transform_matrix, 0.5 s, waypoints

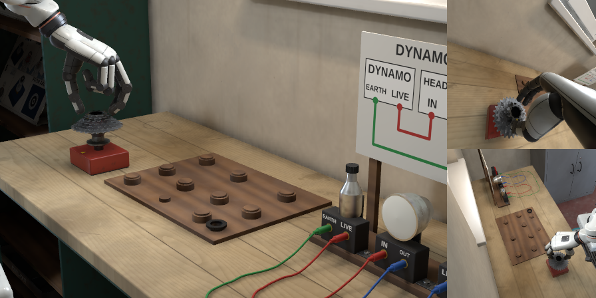R 467 297 146, -1 0 -100, 92 -38 -1, 53, tips 21 30 176, 34 104 178, 9 104 178, -14 57 91, -31 56 82. Camera 16 -1311 581, 41 86 -31, 90 -43 -1
matrix: 0.380 0.925 -0.010 0.467 0.925 -0.380 -0.004 0.297 -0.007 -0.007 -1.000 0.146; gripper: 0.053; thumb: 0.021 0.030 0.176; index: 0.034 0.104 0.178; middle: 0.009 0.104 0.178; ring: -0.014 0.057 0.091; little: -0.031 0.056 0.082

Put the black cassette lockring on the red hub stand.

matrix: 0.376 0.927 -0.006 0.468 0.927 -0.376 -0.002 0.291 -0.004 -0.005 -1.000 0.158; gripper: 0.055; thumb: 0.022 0.028 0.177; middle: 0.009 0.105 0.178; ring: -0.014 0.058 0.093; little: -0.030 0.055 0.085
